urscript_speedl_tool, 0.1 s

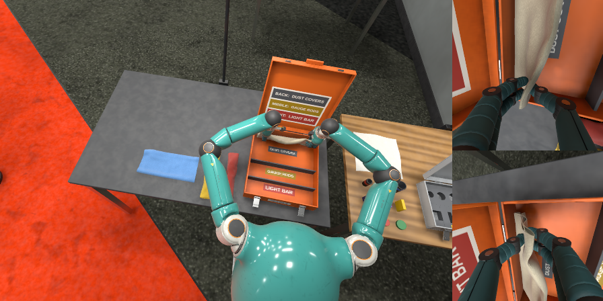R 485 1026 597, 5 97 25, -18 25 -95, 0, tips 0 -10 147, 12 6 148, -12 7 147. L 248 1028 636, 5 96 26, -16 26 -95, 0, tips 0 8 146, 12 -7 148, -12 -9 147. Base. Camera 1124, 4 89 46, 100 -5 0

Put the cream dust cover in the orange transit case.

speedl(in_tool([0.002, 0.046, 0.029, -0.19, 0.00, 0.00]), a=5) # right
rq_move(255) # right
set_thumb([0.000, 0.000, 0.000]) # right
set_index([0.000, 0.000, 0.000]) # right
set_middle([0.000, 0.000, 0.000]) # right
speedl(in_tool([0.004, 0.046, 0.026, -0.19, 0.00, 0.00]), a=5) # left
rq_move(255) # left
set_thumb([0.000, 0.000, 0.000]) # left
set_index([0.000, 0.000, 0.000]) # left
set_middle([0.000, 0.000, 0.000]) # left
set_base([0.000, 0.000, 0.00])
